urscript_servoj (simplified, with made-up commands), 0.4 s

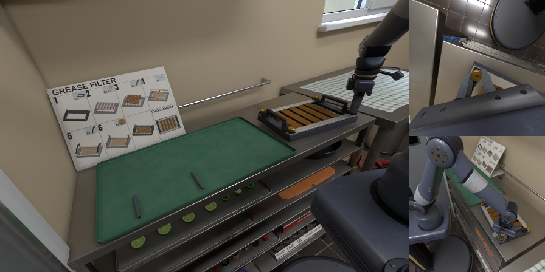R joints 28 40 88 0 51 100, 463 -215 57, 0 0 -100, -79 61 0, 24. Torso joints 532. Base. Camera -127 449 417, 85 -9 -52, -17 -98 -10
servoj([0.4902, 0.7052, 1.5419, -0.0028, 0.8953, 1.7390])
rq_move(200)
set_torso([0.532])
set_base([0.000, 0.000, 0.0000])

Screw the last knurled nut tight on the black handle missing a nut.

servoj([0.4953, 0.7083, 1.5450, 0.0063, 0.8860, 2.6069])
rq_move(165)
